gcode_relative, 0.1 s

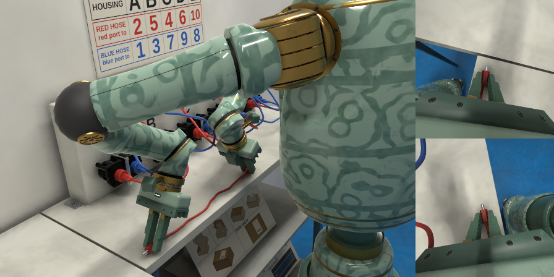R 335 -82 16, 1 -50 -87, -100 -2 0, 15. L 329 318 17, -1 49 -87, 100 1 0, 15. Base. Camera -207 780 554, 57 -72 -40, -80 -60 -6

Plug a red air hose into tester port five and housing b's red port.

T1 G91 G1 X-1.9 Y-0.2 Z9.1 A0.0 B0.0 C0.8 S0.3
T2 G91 G1 X-1.6 Y0.0 Z9.4 A0.0 B0.0 C-1.0 S0.3
